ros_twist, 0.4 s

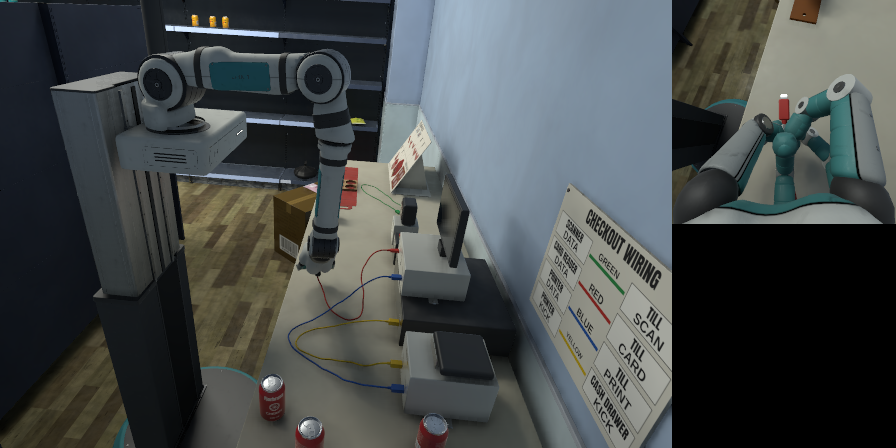R 385 128 53, -17 69 -71, 71 -42 -57, 16, tips 0 17 120, 19 -10 106, 6 7 134, 14 -17 88, -7 -3 134. Base. Camera 511 -938 760, -5 88 -46, 99 9 5

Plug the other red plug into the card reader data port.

twist: {linear: {x: -0.028, y: 0.023, z: 0.000}, angular: {x: 0.05, y: 0.03, z: -0.29}}
gripper: {position: 0.014}
thumb: {thumb_x: 0.000, thumb_y: 0.000, thumb_z: 0.000}
index: {index_x: 0.000, index_y: 0.000, index_z: 0.000}
middle: {middle_x: 0.000, middle_y: 0.000, middle_z: 0.000}
ring: {ring_x: 0.000, ring_y: 0.000, ring_z: 0.000}
little: {little_x: 0.000, little_y: 0.000, little_z: 0.000}
cmd_vel: {linear: {x: 0.000, y: 0.000}, angular: {z: 0.000}}
